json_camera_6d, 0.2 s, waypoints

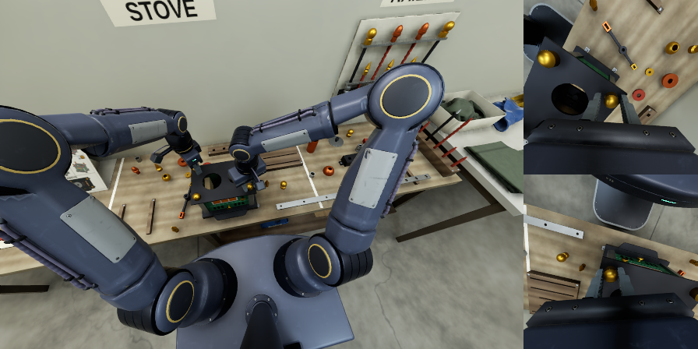R -44 41 630, 0 53 85, -85 45 -28, 25. L -255 -26 672, -1 53 85, -68 -63 38, 35. Base. Camera 757, 0 -53 -85
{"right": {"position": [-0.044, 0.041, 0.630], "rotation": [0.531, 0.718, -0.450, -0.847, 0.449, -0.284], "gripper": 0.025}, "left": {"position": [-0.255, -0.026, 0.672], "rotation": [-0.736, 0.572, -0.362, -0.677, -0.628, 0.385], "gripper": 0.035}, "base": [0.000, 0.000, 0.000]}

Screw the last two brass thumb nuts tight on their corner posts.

{"right": {"position": [-0.045, 0.041, 0.630], "rotation": [0.531, 0.718, -0.450, -0.847, 0.448, -0.285], "gripper": 0.017}, "left": {"position": [-0.255, -0.026, 0.672], "rotation": [-0.699, 0.607, -0.379, -0.716, -0.595, 0.366], "gripper": 0.021}, "base": [0.000, 0.000, 0.000]}
